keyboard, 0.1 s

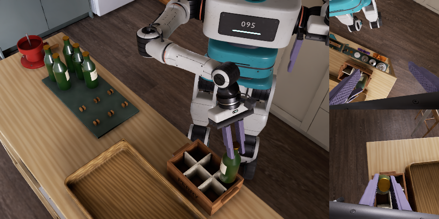R 220 888 601, 20 91 -37, -88 0 -47, 28. L 438 680 743, 0 100 0, 97 0 -24, 128. Base. Camera 1140, 0 75 66, 100 0 0

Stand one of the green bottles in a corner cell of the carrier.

R> x28
